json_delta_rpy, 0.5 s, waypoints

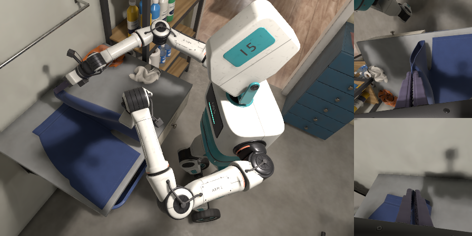R 779 -255 310, 74 -2 -67, -38 -83 -40, 8. L 440 -13 441, 1 -41 -91, 56 76 -34, 3. Base. Camera 443 494 1201, -17 -53 -83, -98 13 12

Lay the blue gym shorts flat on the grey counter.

{"right": {"position": {"x": -29.4, "y": -39.2, "z": 0.0}, "rotation": {"roll": -0.2, "pitch": 0.0, "yaw": 0.9}}, "left": {"position": {"x": -17.3, "y": -22.2, "z": 0.6}, "rotation": {"roll": 0.2, "pitch": 0.3, "yaw": -2.9}, "grip": 0.00}, "base": {"forward": 14.5, "left": 0.2, "turn_left": 3.6}}
